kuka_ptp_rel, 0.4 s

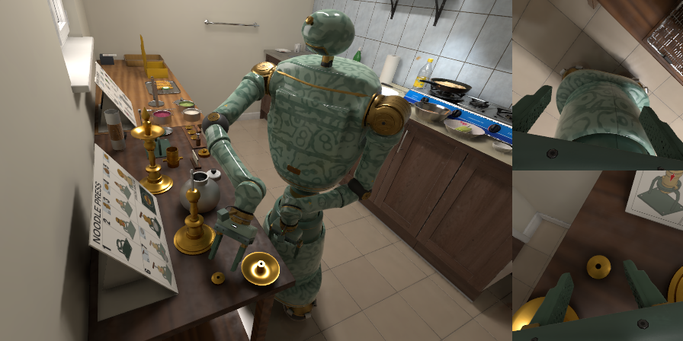R joints 77 2 -98 70 55 -73 97, 598 48 861, 61 9 -78, 16 -99 1, 64. L joints -3 1 -32 97 29 -106 65, 274 80 654, 0 0 -100, 0 -100 0, 110. Torso joints 337. Base. Camera 959 369 1501, -69 -46 -56, -61 79 9

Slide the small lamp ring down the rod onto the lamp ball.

R: PTP_REL {A1 -0.54, A2 -0.79, A3 -0.13, A4 -2.22, A5 -0.54, A6 1.63, A7 -1.25}
L: PTP_REL {A1 0.01, A2 -0.01, A3 0.04, A4 0.06, A5 0.05, A6 -0.09, A7 0.00}
